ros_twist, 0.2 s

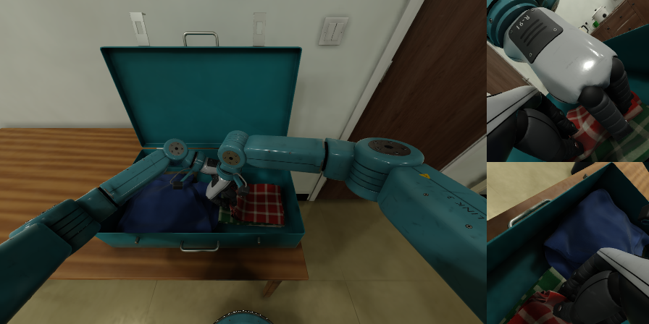R 454 43 71, 0 -37 -93, 0 93 -37, 1, tips 14 35 124, 21 51 125, 4 52 125. L 526 32 71, 0 -38 -93, 1 93 -38, 1, tips 15 -35 125, 21 -50 125, 4 -51 125. Base. Head 0 46. Camera 168 0 555, 70 0 -72, 0 -100 0

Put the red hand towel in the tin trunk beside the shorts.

right_twist: {linear: {x: 0.000, y: 0.016, z: -0.020}, angular: {x: 0.00, y: 0.00, z: 0.00}}
right_gripper: {position: 0.000}
right_thumb: {thumb_x: 0.000, thumb_y: 0.000, thumb_z: 0.000}
right_index: {index_x: 0.000, index_y: 0.000, index_z: 0.000}
right_middle: {middle_x: 0.000, middle_y: 0.000, middle_z: 0.000}
left_twist: {linear: {x: 0.004, y: 0.019, z: -0.018}, angular: {x: 0.00, y: 0.00, z: 0.00}}
left_gripper: {position: 0.000}
left_thumb: {thumb_x: 0.000, thumb_y: 0.000, thumb_z: 0.000}
left_index: {index_x: 0.000, index_y: 0.000, index_z: 0.000}
left_middle: {middle_x: 0.000, middle_y: 0.000, middle_z: 0.000}
cmd_vel: {linear: {x: 0.000, y: 0.000}, angular: {z: 0.00}}
head: {pan: 0.00, tilt: 0.00}
